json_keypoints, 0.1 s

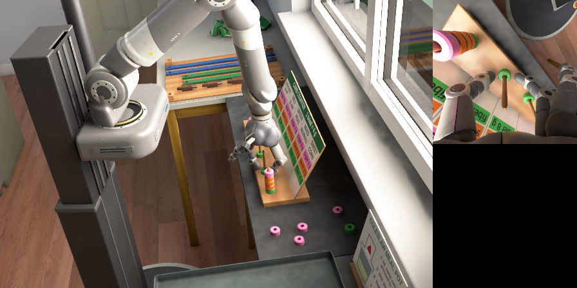R 436 132 46, 0 0 -100, -83 56 0, 39, tips 0 -32 176, 30 112 167, 0 30 178, -30 115 165. Camera 531 -1227 1083, -14 81 -56, 99 10 -11
{"arm": {"points": [435.8, 131.9, 166.2, 460.1, 115.0, 46.2, 411.2, 148.4, 46.2], "thumb": [0.0, -32.3, 175.8], "index": [30.3, 112.1, 166.9], "middle": [0.0, 30.3, 178.3], "ring": [-30.3, 115.1, 165.0]}}

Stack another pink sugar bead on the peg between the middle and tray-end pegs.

{"arm": {"points": [435.1, 130.6, 174.6, 459.7, 113.5, 54.6, 410.2, 147.3, 54.6], "thumb": [0.0, -33.1, 175.8], "index": [30.3, 123.7, 157.9], "middle": [0.0, 30.7, 178.2], "ring": [-30.3, 123.1, 158.5]}}
